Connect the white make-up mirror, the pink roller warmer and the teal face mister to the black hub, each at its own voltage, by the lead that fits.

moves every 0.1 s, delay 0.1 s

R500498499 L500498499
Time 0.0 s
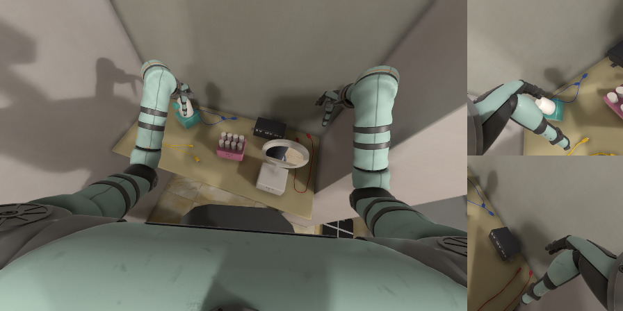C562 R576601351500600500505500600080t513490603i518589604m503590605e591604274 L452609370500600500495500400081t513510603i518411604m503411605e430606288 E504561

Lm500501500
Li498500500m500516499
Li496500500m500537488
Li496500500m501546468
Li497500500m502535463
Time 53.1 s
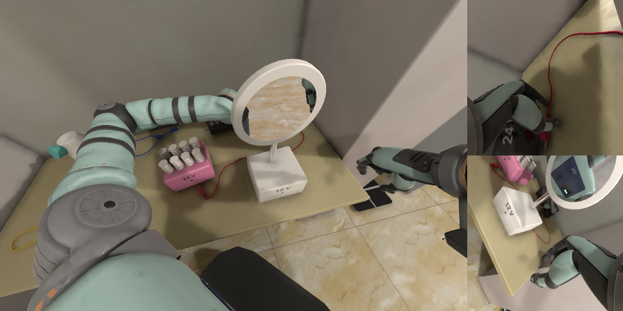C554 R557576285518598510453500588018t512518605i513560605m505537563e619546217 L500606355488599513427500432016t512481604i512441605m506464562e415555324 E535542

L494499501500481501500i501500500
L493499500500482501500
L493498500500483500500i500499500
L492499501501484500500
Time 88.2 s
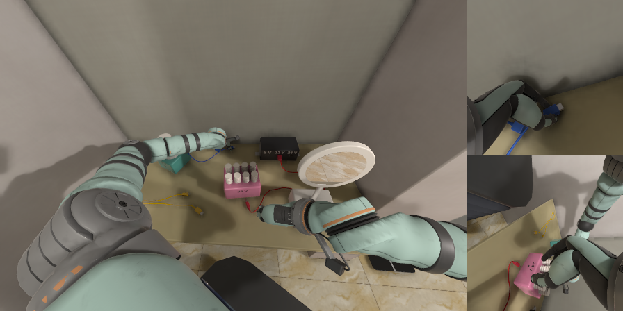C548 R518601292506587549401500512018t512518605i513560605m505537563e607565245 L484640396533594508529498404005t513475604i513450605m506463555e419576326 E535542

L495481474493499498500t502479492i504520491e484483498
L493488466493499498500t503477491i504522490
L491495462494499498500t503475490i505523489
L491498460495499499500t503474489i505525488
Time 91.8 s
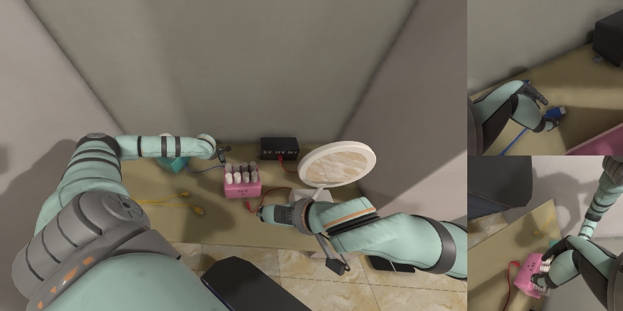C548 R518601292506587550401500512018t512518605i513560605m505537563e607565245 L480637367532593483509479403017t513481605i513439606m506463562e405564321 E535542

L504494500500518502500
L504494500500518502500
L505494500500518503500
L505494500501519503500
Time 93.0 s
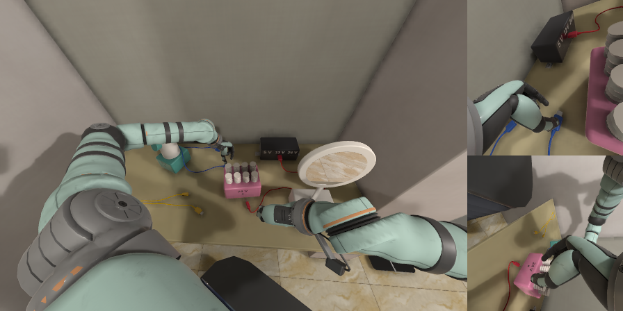C548 R518601292506587550401500512018t512518605i513560605m505537563e607565245 L484633368502596472437479425017t513481605i513440606m506463562e409562325 E535542

L504495498503518501500
L503495499502518501500
L503495499502519501500
L503496498503519500500
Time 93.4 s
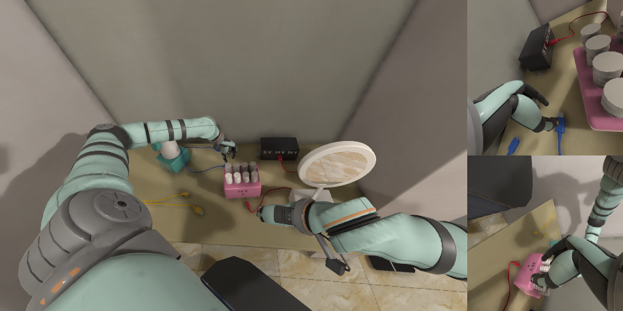C548 R518601292506587550401500512018t512518605i513560605m505537563e607565245 L486631368493597476417481447017t513481605i513440606m506463562e412563326 E535542

L503496498503518500500
L503496499503518500500
L503496498502518499500
L502495498502518499500
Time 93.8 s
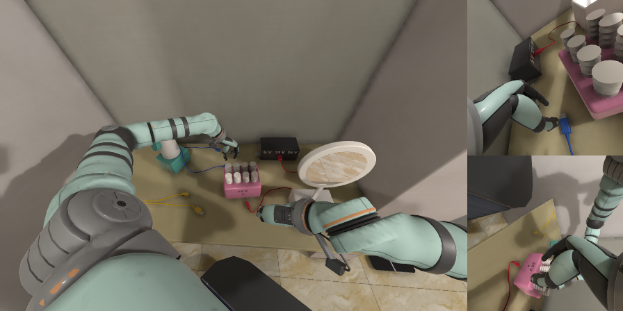C548 R518601292506587550401500512018t512518605i513560605m505537563e607565245 L487630368487598483407483469017t513481605i513440606m506463562e414565327 E535542

L502495498503518499500
L502496498502518499500
L502496499502518499500
L502497499502518498500
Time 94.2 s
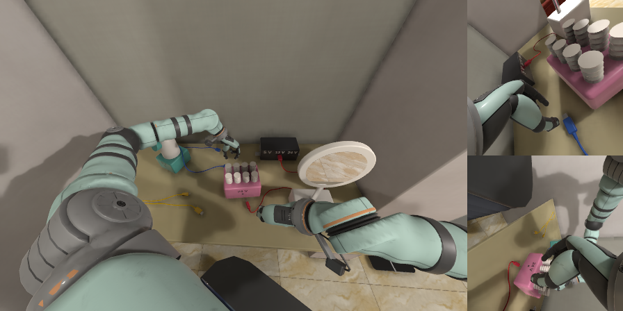C548 R518601292506587550401500512018t512518605i513560605m505537563e607565245 L487629368485598491401485499017t513481605i513440606m506463562e417568328 E535542

L502497498502518498500
L501497498502518498500
L501497498502518498500
L501497498501518498500
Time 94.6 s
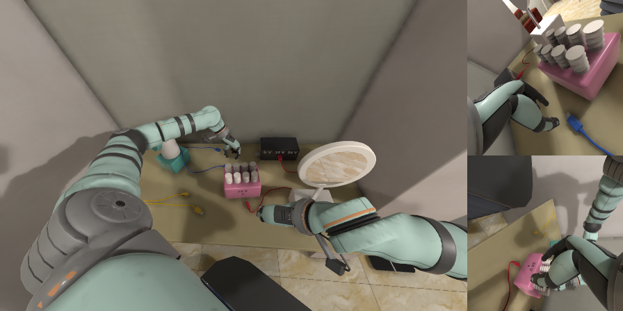C548 R518601292506587550401500512018t512518605i513560605m505537563e607565245 L488628368487599498404488527017t513481605i513440606m506463562e420570329 E535542

L501497498501518498500
L500497498501518498500
L500497498501518498500e512500504
L500497498501518497500
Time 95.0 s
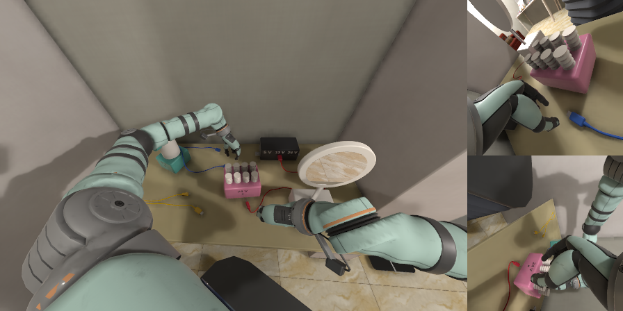C548 R518601292506587550401500512018t512518605i513560605m505537563e607565245 L488628368491600502415491552017t513481605i513440606m506463562e425571331 E535542

L500498498500518497500
L500499498500518498500
L499498498500518498500
L499498498500518497500
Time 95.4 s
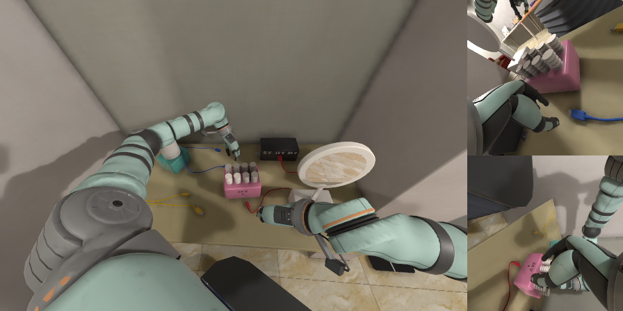C548 R518601292506587550401500512018t512518605i513560605m505537563e607565245 L489628368496600504433494574017t513481605i513440606m506463562e430572332 E535542

L499499498499518497500
L498500498499518498500
L497499498499518498500
L496500497499517498500
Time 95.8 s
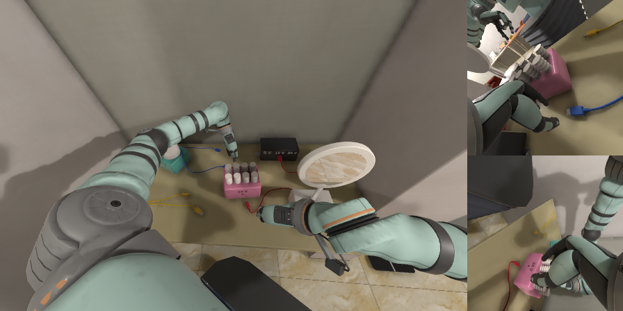C548 R518601292506587550401500512018t512518605i513560605m505537563e607565245 L488629368502600503456498590017t513481605i513440606m506463562e435573333 E535542

L495500497499516498500
L494500497499512499500
L494501497500507500500
L497500498500504500500
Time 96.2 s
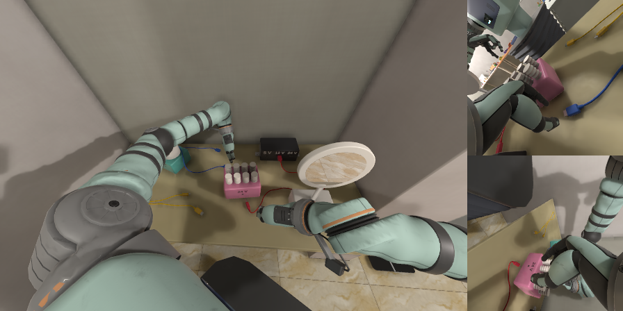C548 R518601292506587550401500512018t512518605i513560605m505537563e607565245 L486629367505600501476500597017t513481605i513440606m506463562e437573334 E535542

hold
hold
L499500498500502500500
L497503498500506500500
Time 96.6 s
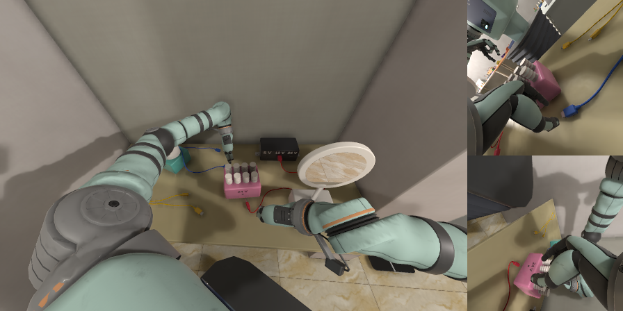C548 R518601292506587550401500512018t512518605i513560605m505537563e607565245 L485630367505600500479501598017t513481605i513440606m506463562e438573334 E535542

L494507498501511500500
L492511497501514500500
L492515496500514500500
L493517497500512500500
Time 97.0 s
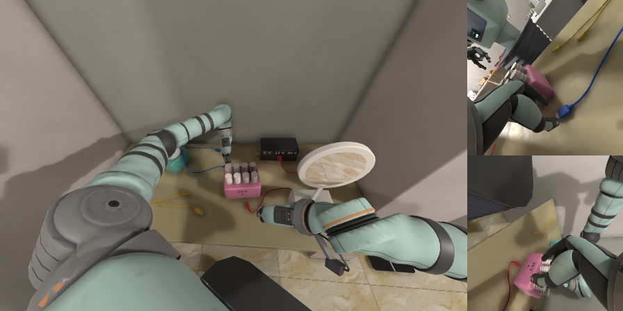C548 R518601292506587550401500512018t512518605i513560605m505537563e607565245 L482635366506600500496500600017t513481605i513440606m506463562e440576333 E535542

L496515498501507500500
L498511498
L500506498
L501502499
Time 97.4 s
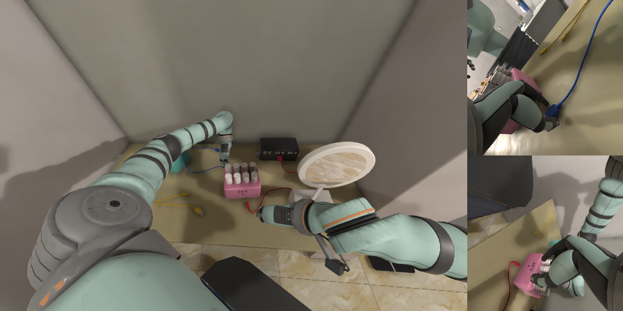C548 R518601292506587550401500512018t512518605i513560605m505537563e607565245 L480641366506600500505500600017t513481605i513440606m506463562e442578333 E535542

hold
L500500499
hold
Li500501500
Lt500497500i500504500
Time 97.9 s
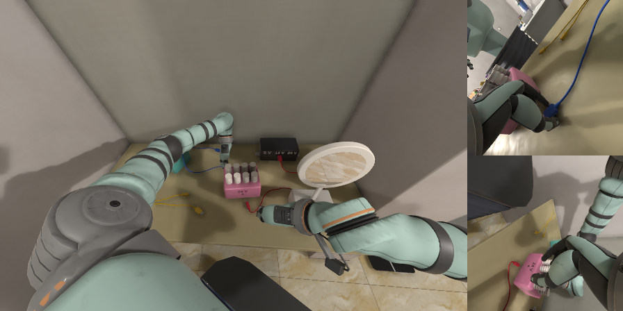C548 R518601292506587550401500512018t512518605i513560605m505537563e607565246 L481642366506600500505500600017t513481605i513440605m506463562e442579333 E535542

Lt500495500i501509500
Lt500494500i500506500
Lt500495500i501508500
Lt500495500i501508499
Lt500499500i501505499
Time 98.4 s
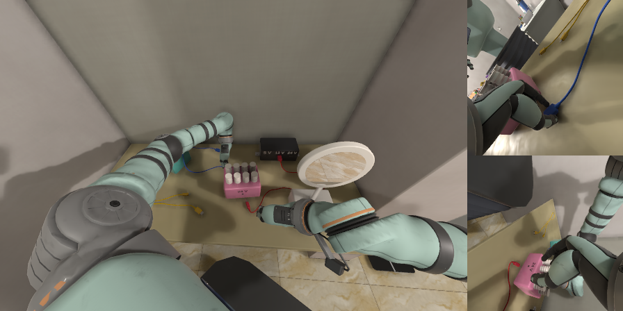C548 R518601292506587550401500512018t512518605i513560605m505537563e607566246 L481641366506600500505500600009t513475605i513443607m506463562e443579333 E535542

Lt500493498i501511497m500500499
Lt501488496i502516495m500500497
Lt501485495i503519494
Lm500500497
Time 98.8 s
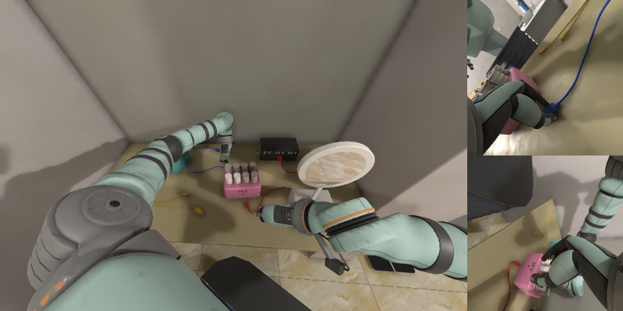C548 R518601292506587550401500512018t512518605i513560605m505537563e607565246 L481642366506600500505500600005t513472604i513446606m506463560e443579333 E535542

Lm500500497
hold
Lm500500497
L500499500t501483494i503520493
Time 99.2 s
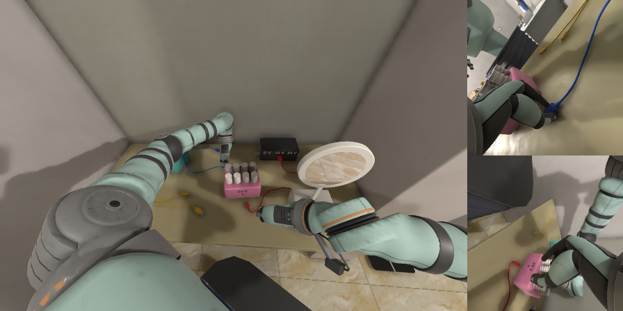C548 R518601292506587550401500512018t512518605i513560605m505537563e606565246 L481642366506600500505500600005t513472604i513447606m506463557e442579333 E535542

L503493500500498500500t503474488i505528487m500500498
L507486499500495500500i506528487m500500498
L512477500501491500500i505527487m500500498
L517471500501488500500t502475489i505527488m500499498
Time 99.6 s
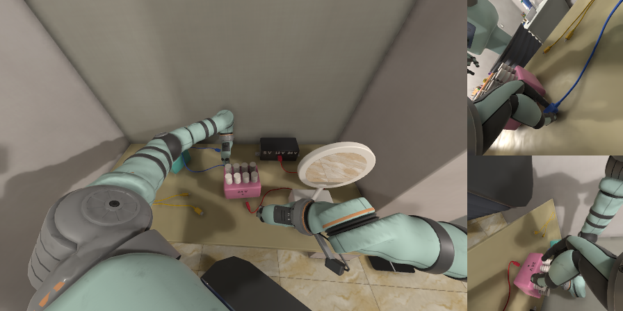C548 R518601292506587549401500512018t512518605i513560605m505537563e607565245 L484636366506600500497500600004t513472604i513447606m506463554e441576333 E535542

L522475499500485500500t502477490i505526489
L525481498500483500500t502478491i504525490
L527484498500482500500t502480492i504523491
L527484499500482500500t502482493i504521492
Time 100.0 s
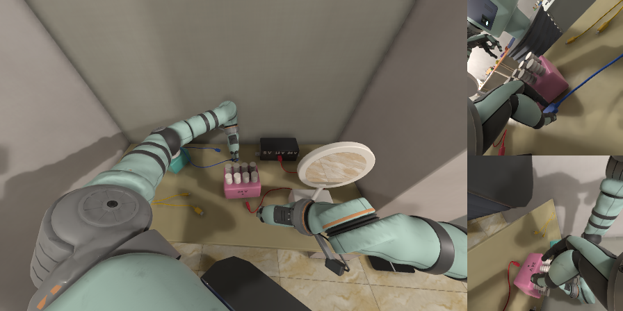C548 R518601292506587550401500512018t512518605i513560605m505537563e607565245 L494628367505600502472499596005t513472604i513447606m506462553e442573335 E535542

L526485498500482500500t502484494i503518493
L526486497500482499500t502486495i501517494
L524491496500482499500t503488496i498515494
L522496496500482499500t503487496
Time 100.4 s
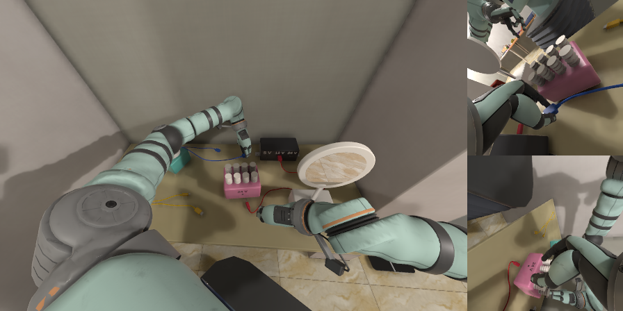C548 R518601292506587550401500512018t512518605i513560605m505537563e606565245 L506623366504600503447500585006t512473604i513447606m506462553e444572335 E535542

L521499496500482499500t503484495i503516494
L520500495500482500500t503480493i503519493
L521500495500482500500t503478491i504521491
L521499495500482499500t503478491e500501500
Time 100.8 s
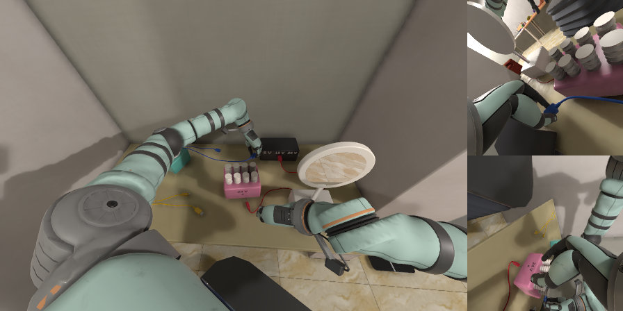C548 R518601292506587550401500512018t512518605i513560605m505537563e607565245 L514623365503600504428500569006t513473604i513448606m506462553e443574335 E535542

L521499495500483499500
L521499495501483500500
L519501494501482500500i504522491
L517503494500482500500
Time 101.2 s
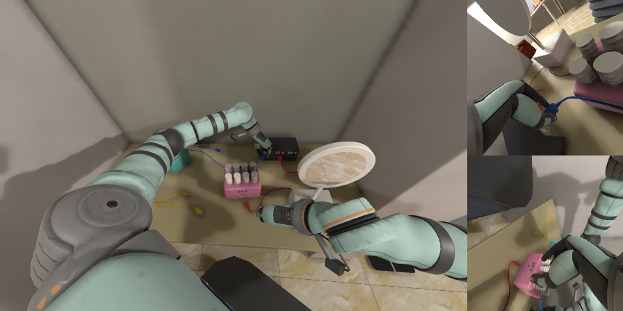C548 R518601292506587550401500512018t512518605i513560605m505537563e606565245 L524624363502600505410499544005t513473604i513448606m506462553e443575334 E535542

L516504493500482500500
L515505492500482499500
L513507492500483499500
L510508492501485500500
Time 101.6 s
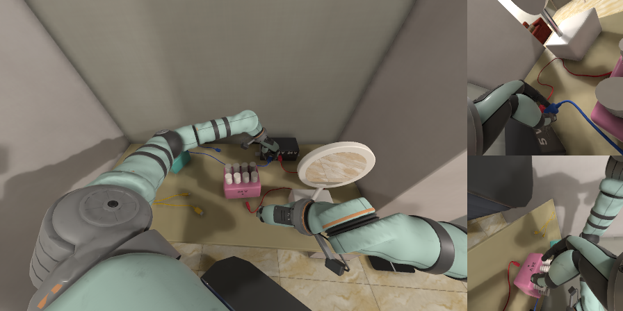C548 R518601292506587550401500512018t512518605i513560605m505537563e606565245 L531627361501600505402500518005t513472604i515448606m506462553e443576334 E535542

L507507493501489500500
L504505494500493499500t504480492i502521491
L502502496
hold
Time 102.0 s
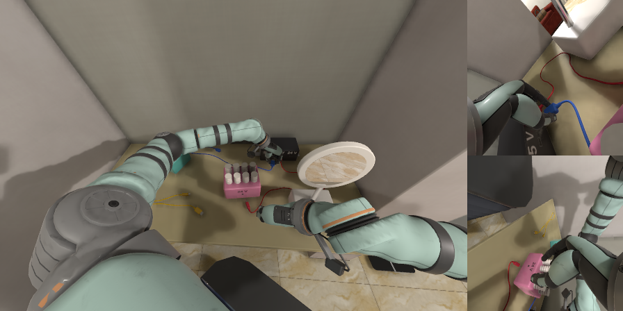C548 R518601292506587550401500512018t512518605i513560605m505537563e606565245 L533630359500600505400500506005t513472604i516448606m506462553e443578333 E535542

L500498499
hold
Lt505479492i500522491
L497500502500499500500
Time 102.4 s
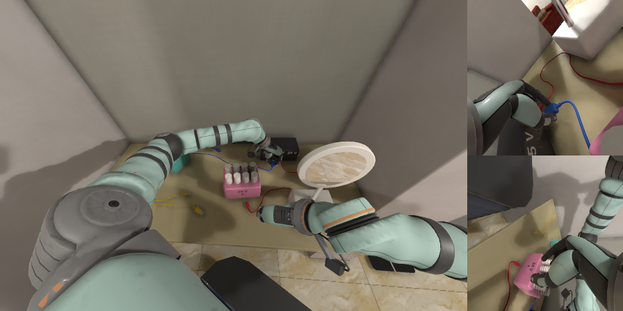C548 R518601292506587550401500512018t512518605i513560605m505537563e606565245 L533630359501600505400500506005t513472604i516448606m506462553e443578333 E535542

L494502505
L491504509500498500500
L489506512500498500500t504481493i501520492
L491504511
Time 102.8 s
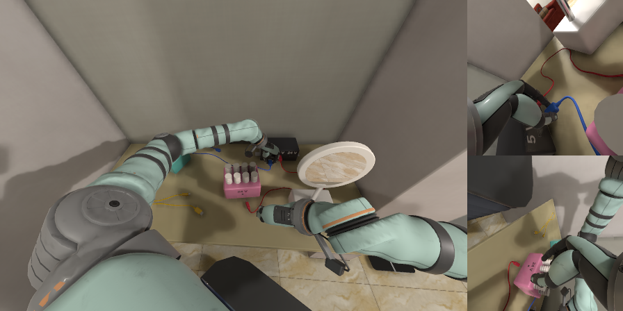C548 R518601292506587550401500512018t512518605i513560605m505537563e606565245 L529633363501600505400500504005t515472604i515448606m506462553e441578333 E535542

L496501509500499500500t502482493i501519492
L499499506i502518493
L500498503t500482493
Lt500480492i504520492
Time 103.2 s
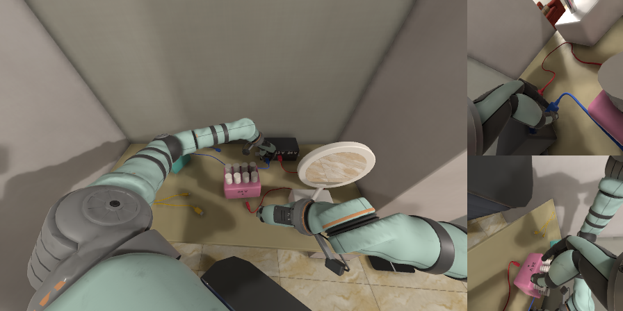C548 R518601292506587550401500512018t512518605i513560605m505537563e606565245 L528633367501600504400500503005t517472604i513448606m506462553e442579333 E535542

Lt500479492i504521492
Li502522491
Li496523490
Lt507481493i495522490
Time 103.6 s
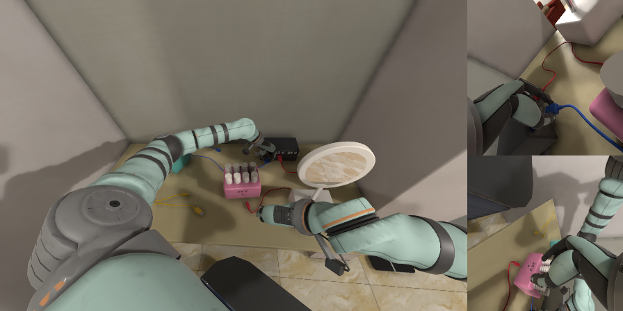C548 R518601292506587550401500512018t512518605i513560605m505537563e606565245 L528633367501600505400500503005t512472604i513447606m506462553e442579333 E535542

Lt507482493i503519493
Lt503483494i503517494
Lt500484494i503516494
L500498499500499499500t498485495
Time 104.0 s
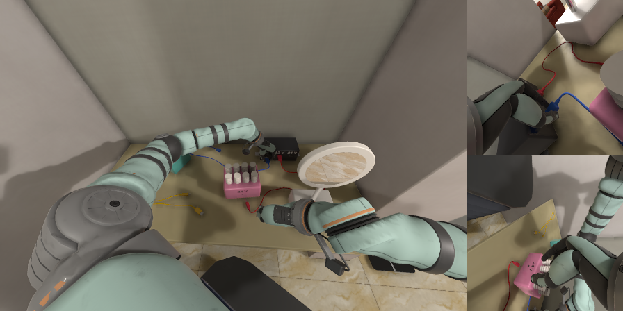C548 R518601292506587550401500512018t512518605i513560605m505537563e606565245 L528633367501600505400500503005t518472604i513448606m506462553e442579333 E535542

L499498499500498499500
L498498499500496500500t499483494i503517494
L497498500501494499500
L497498500501494499500t499482493i503518493
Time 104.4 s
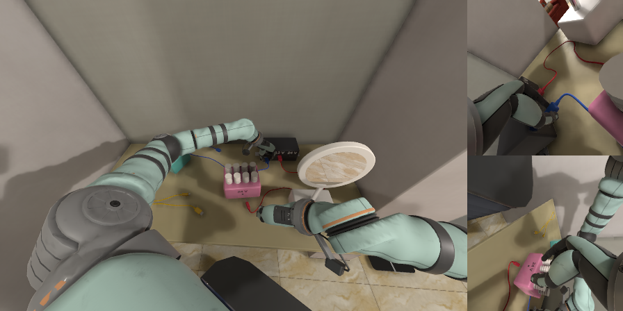C548 R518601292506587550401500512018t512518605i513560605m505537563e606565245 L527633367502600505400502497005t517473605i514448606m506462553e440579332 E535542

L498498500500495499500
L499498499500497500500
hold
hold
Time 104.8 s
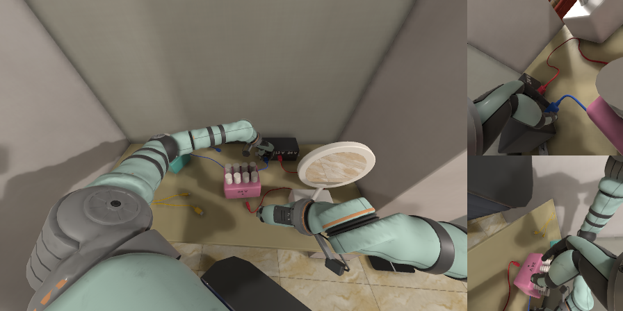C548 R518601292506587550401500512018t512518605i513560605m505537563e607565245 L527633368502600505400502492005t515472604i514448606m506462553e439578332 E535542

L501498499500501500500t500481492i502519492
L502498498501503499500
L504498497501505499500i503520492
L505498497500506500500t502478491i504523490
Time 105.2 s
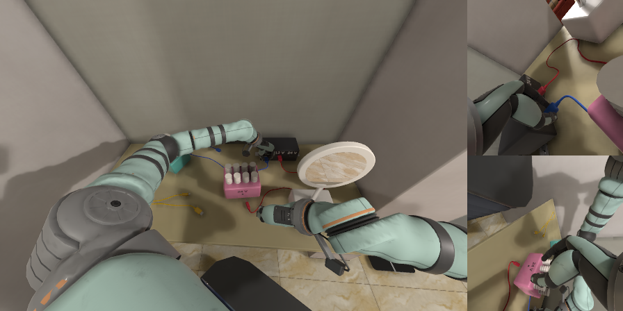C548 R518601292506587550401500512018t512518605i513560605m505537563e607565245 L528633367503600506400503496005t514472604i516447606m506462553e440579332 E535542

L504498498500506500500t502476490i502525489
L503498498501504500500t504476490i500526488
L501498498501502500500i504525489
L500498498500501500500t504476490
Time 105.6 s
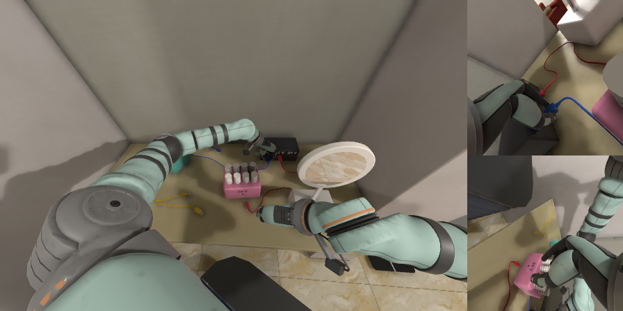C548 R518601292506587550401500512018t512518605i513560605m505537563e606565245 L529633367503600506400503503005t513472604i513448606m506462553e441579332 E535542

Lt503477491i504524490
hold
Lt503478491i504523490
Lt503479492
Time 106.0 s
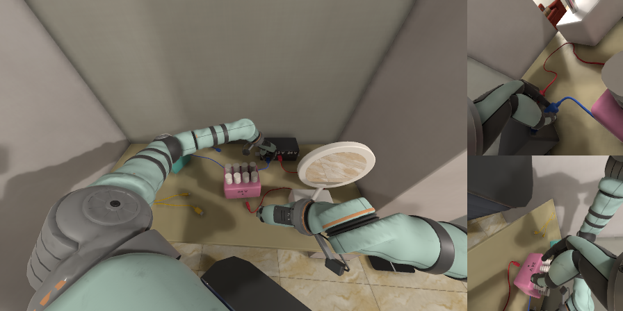C548 R518601292506587550401500512018t512518605i513560605m505537563e606565245 L529633367503600506400503503005t514472604i515447606m506462553e441579332 E535542

Lt503480492i502521491
Lt502481493i502520492
L499499499500502500500t502481493
L497499500499505500500
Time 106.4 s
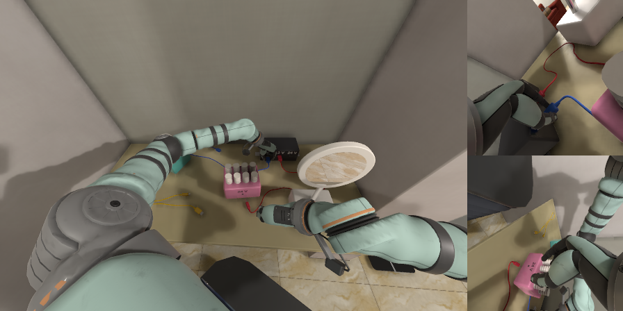C548 R518601292506587550401500512018t512518605i513560605m505537563e606565245 L529633367503600505400503504005t514473604i513448606m506462553e442579332 E535542

L498499500499505500500
L500498500
L500498501
L500498502
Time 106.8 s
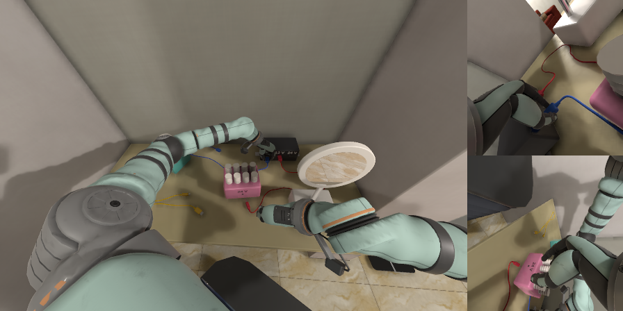C548 R518601292506587550401500512018t512518605i513560605m505537563e606565245 L528633368504600504400503509005t514473604i513448606m506462553e442580332 E535542

L500498502
L500498502t502480492
L501498503
L501498504t501479492i504521492
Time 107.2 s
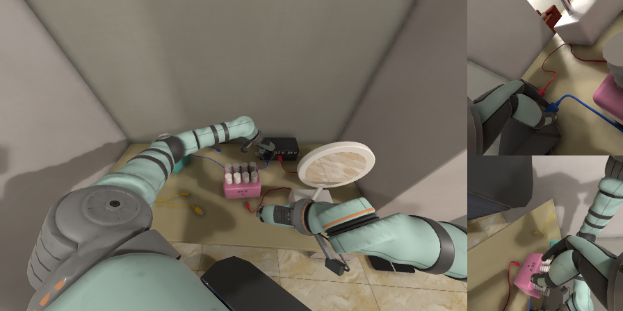C548 R518601292506587550401500512018t512518605i513560605m505537563e606565246 L529633369504600504400503509005t516472604i513448606m506462553e444580333 E535542

L500498505t499478491i504523491
L499499506i504523490
Lt496479492
Lt496481492i503523490
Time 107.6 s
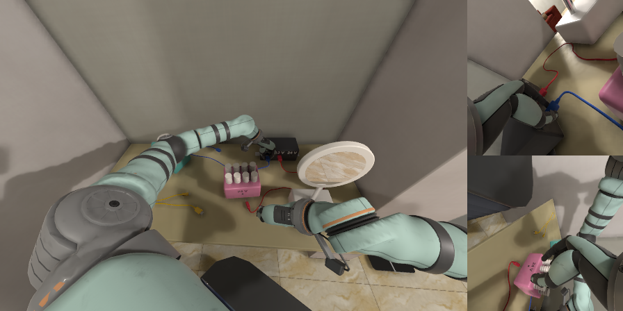C548 R518601292506587550401500512018t512518605i513560605m505537563e606565246 L529633371504600504400503509004t518471604i513447606m506462553e445580333 E535542

hold
Lt495482493i504522491
Li502521491
Li502522491
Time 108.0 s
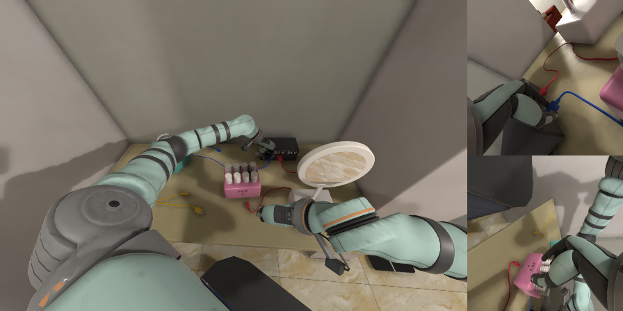C548 R518601292506587550401500512018t512518605i513560605m505537563e607565246 L529633371504600504400503509005t518472604i514447606m506462553e445580333 E535542

hold
hold
L500499502500501500500i496519492
L500499503500503500500
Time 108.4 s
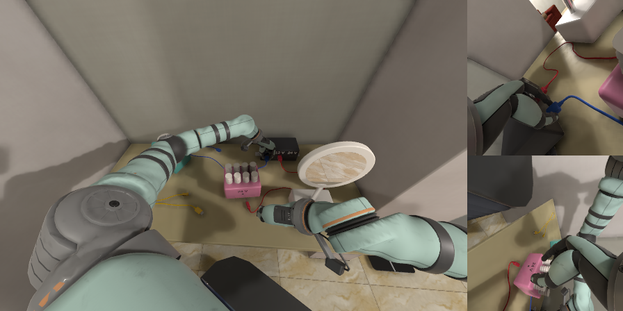C548 R518601292506587550401500512018t512518605i513560605m505537563e607565246 L529633371503600504401503510006t517474605i518449606m506462553e445580333 E535542

L499499504500504500500
L498499506500504500500t497481493i503518493
L498500507500504500500i503517493
L498500507t496482493
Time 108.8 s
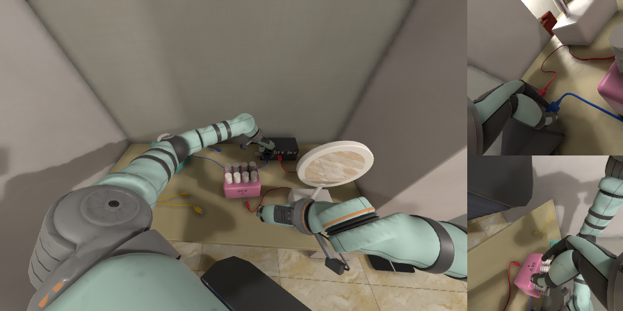C548 R518601293506587550401500512018t512518605i513560605m505537563e606565246 L529633372504600503401503517005t517473604i513448606m506462553e447580334 E535542

L498499507501501500500t498482493i504519492
Lt498480492i504522491
Lt498477490i503526488
Lt497475489i501527487
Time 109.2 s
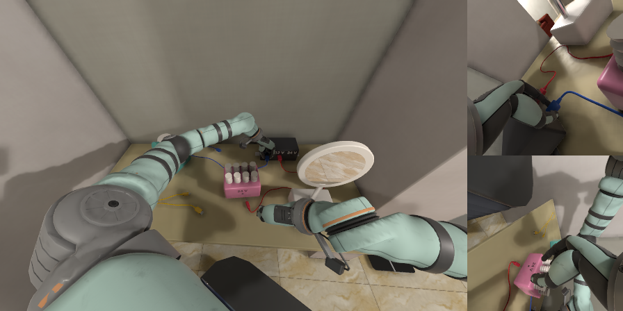C548 R518601293506587550401500512018t512518605i513560605m505537563e607565246 L529633372504600504402503518005t519472604i515447606m506462553e448580334 E535542

Li503528487
hold
Li504527487
Lt497477490
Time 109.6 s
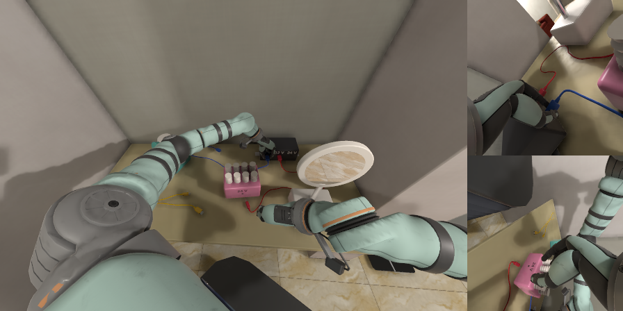C548 R518601293506587550401500512018t512518605i513560605m505537563e606565246 L529633372504600504402503518004t519471604i514447606m506462553e448580334 E535542

L498499506500500500500t497479491i504525489
L498499506500504500500t496480492i503525489
L498499507501506500500i504524490
L497500507501507500500t496481492i504524490
L497500508500506500500i504523490
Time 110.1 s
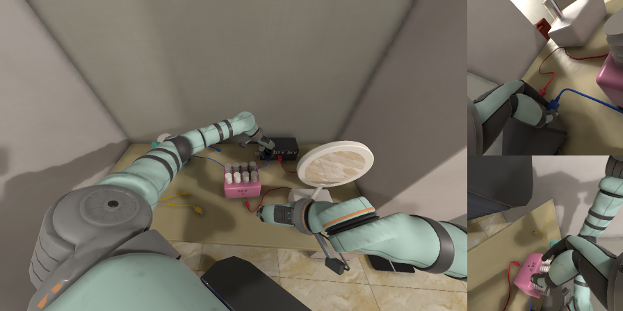C548 R518601293506586550401500512018t512518605i513560605m505537563e606565246 L529633372504600504403503526003t520470604i513447606m506462553e450580334 E535542

L497500508500503500500t495483493
L497500508
L498500508500500501500t495482493i505525490
Lt495481492i505526489
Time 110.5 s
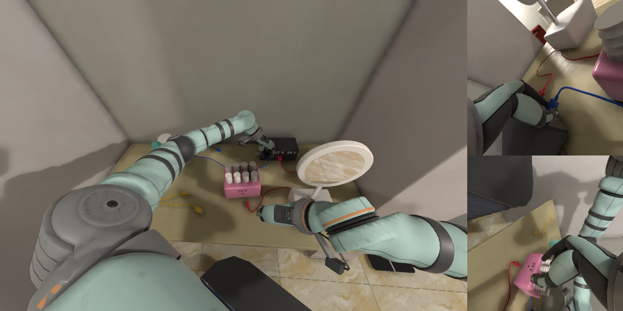C548 R518601293506586550401500512018t512518605i513560605m505537563e607566247 L529633373505600504405504531003t521469603i513446606m506462552e452580335 E535542

hold
hold
L497500505500496500500t494482493i505525490
L497500502500493500500
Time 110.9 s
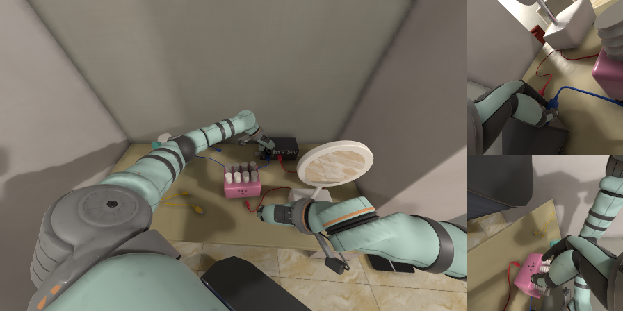C548 R518601293506586550401500512018t512518605i513560605m505537563e607566247 L529633373505600504405503532002t522469603i513446606m506462552e452580335 E535542

L497500500499493501500
L496499498499494501500t495483493i505524490
Lt495484493i504523491
Lt497485494i504522492
